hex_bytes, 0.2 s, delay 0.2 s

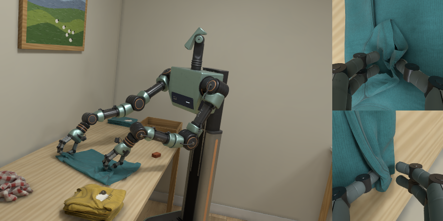R -484 615 1599, -43 74 -51, -48 -67 -57, 24, tips 0 -21 145, 12 20 146, -12 20 147. L -213 609 1471, -54 84 -2, 62 41 66, 24, tips 0 21 146, 12 -20 147, -12 -20 147. Base. Camera 646, 2 19 98, 99 -12 0

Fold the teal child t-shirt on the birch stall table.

7F87AE7AF81F7FF7FFCE58008008008008008008008008008098707DF7DC7E67FECF3800800800800800800800800800800800800
